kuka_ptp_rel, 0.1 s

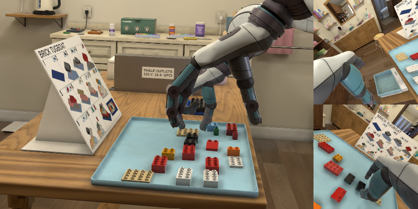R joints 137 32 -105 117 56 -69 83, 715 32 57, 1 1 -100, 98 21 2, 22, tips 22 28 153, 22 88 155, 9 54 93. L joints 104 98 -50 123 76 -78 46, 582 542 215, 0 0 -100, -94 -33 0, 119, tips 22 14 152, 30 -130 154, 6 -130 154. Torso joints 285. Base. Camera 458 1436 438, 24 -94 -23, -97 -26 4

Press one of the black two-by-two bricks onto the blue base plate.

R: GRIP(21.9)
